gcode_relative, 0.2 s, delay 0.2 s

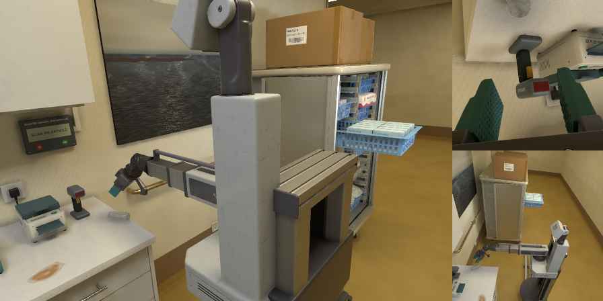R 761 82 153, 58 39 -72, -56 83 0, 56. Base. Camera -398 577 641, 66 -70 -27, -73 -68 -4

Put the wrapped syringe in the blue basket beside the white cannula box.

G91 G1 X-0.1 Y0.0 Z-20.1
